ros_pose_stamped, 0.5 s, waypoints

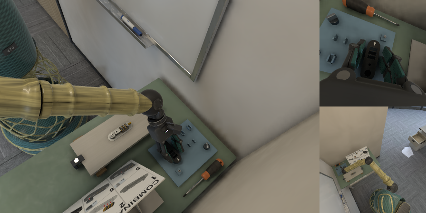R 958 0 821, 59 -18 -78, -30 -95 0, 48. Base. Camera 971 -269 1595, -17 46 -87, 87 49 10
pose: {position: {x: 0.9583, y: 0.0001, z: 0.8211}, orientation: {x: 0.934, y: -0.142, z: 0.325, w: 0.049}}
gripper: {position: 0.0480}
base: {forward: 0.0000, left: 0.0000, turn_left: 0.000}

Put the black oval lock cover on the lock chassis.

pose: {position: {x: 0.9585, y: -0.0001, z: 0.8208}, orientation: {x: 0.934, y: -0.142, z: 0.324, w: 0.049}}
gripper: {position: 0.0005}
